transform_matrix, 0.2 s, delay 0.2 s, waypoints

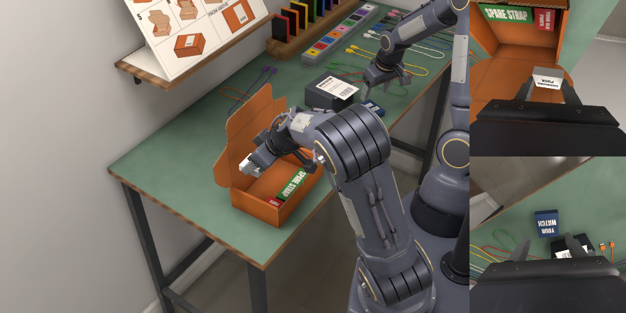R 397 -456 86, 24 -11 -97, 43 90 0, 71. L 474 69 183, 60 -6 -79, 4 100 -5, 55. Base. Camera -90 802 1054, 48 -56 -68, -80 -59 -8
right matrix: -0.870 0.433 0.235 0.397 0.418 0.901 -0.114 -0.456 -0.261 -0.001 -0.965 0.086; gripper: 0.071
left matrix: -0.795 0.039 0.605 0.474 0.001 0.998 -0.062 0.069 -0.606 -0.049 -0.794 0.183; gripper: 0.055
base: 0.000 0.000 0.000

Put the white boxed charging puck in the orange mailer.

right matrix: -0.872 0.429 0.235 0.397 0.413 0.904 -0.116 -0.455 -0.262 -0.004 -0.965 0.086
left matrix: -0.796 0.021 0.605 0.491 -0.007 0.999 -0.044 0.024 -0.605 -0.039 -0.795 0.089; gripper: 0.054
base: 0.000 0.000 0.001
